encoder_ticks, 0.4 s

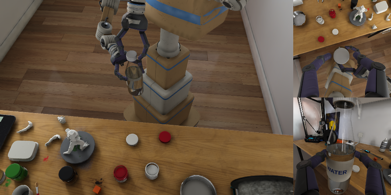R joints 17 13 -49 89 -30 10 109, 338 107 220, 21 98 0, 98 -21 0, 61, tips 0 -43 146, 0 34 146. L joints 144 -9 -119 122 -54 17 -29, 338 108 337, 36 19 -91, 47 -88 0, 55, tips 0 36 145, 0 -35 146. Torso joints 640. Camera 682 577 882, -38 -43 -82, -74 67 0
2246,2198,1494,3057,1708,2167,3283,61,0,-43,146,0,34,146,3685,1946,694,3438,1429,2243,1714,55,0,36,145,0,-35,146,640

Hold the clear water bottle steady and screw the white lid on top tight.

2246,2198,1495,3059,1708,2166,3285,46,0,-17,141,0,-4,132,3685,1928,697,3429,1417,2251,1746,55,0,36,146,0,-36,146,640
